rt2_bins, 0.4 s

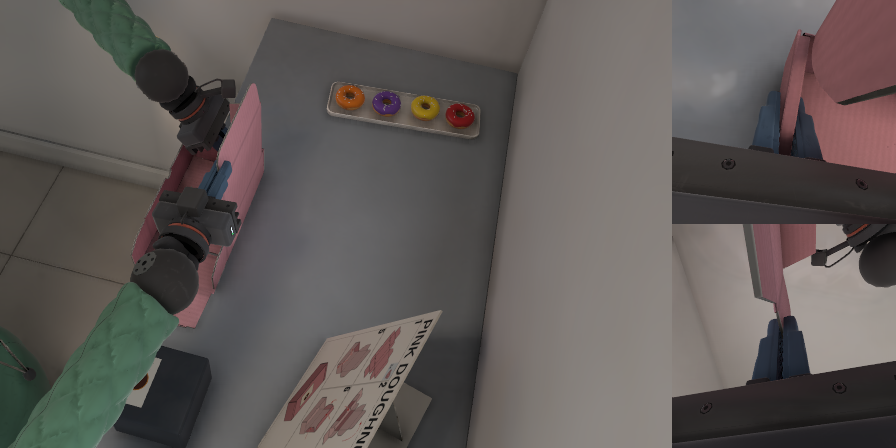R 722 157 1026, 19 98 -6, -97 18 -16, 2. L 710 341 830, 61 -11 -79, -18 -98 0, 9. Base. Camera 879 -498 1889, 2 56 -83, 99 8 8

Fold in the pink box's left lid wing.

0 124 128 127 116 73 130 248 128 128 128 127 127 128 241 128 128 128
